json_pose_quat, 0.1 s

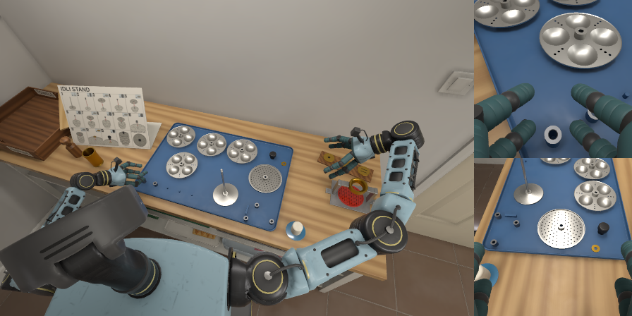R 472 -469 256, 13 75 -65, 98 -17 0, 112, tips 19 -66 131, 19 66 131, -19 66 131, -19 -66 131. L 505 283 72, 57 -56 -60, -70 -72 0, 30, tips 19 23 131, 19 -24 131, -19 -24 131, -19 24 131. Base. Camera -13 -201 892, 60 6 -80, 6 -100 -4
{"right": {"position": [0.472, -0.469, 0.256], "rotation": [0.271, -0.695, -0.583, -0.322], "gripper": 0.112, "thumb": [0.019, -0.066, 0.131], "index": [0.019, 0.066, 0.131], "middle": [-0.019, 0.066, 0.131], "ring": [-0.019, -0.066, 0.131]}, "left": {"position": [0.505, 0.283, 0.072], "rotation": [0.166, 0.829, -0.338, 0.414], "gripper": 0.030, "thumb": [0.019, 0.023, 0.131], "index": [0.019, -0.024, 0.131], "middle": [-0.019, -0.024, 0.131], "ring": [-0.019, 0.024, 0.131]}, "base": [0.000, 0.000, 0.000]}

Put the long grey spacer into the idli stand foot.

{"left": {"position": [0.504, 0.283, 0.052], "index": [0.019, -0.023, 0.131], "middle": [-0.019, -0.023, 0.131], "ring": [-0.019, 0.023, 0.131]}}
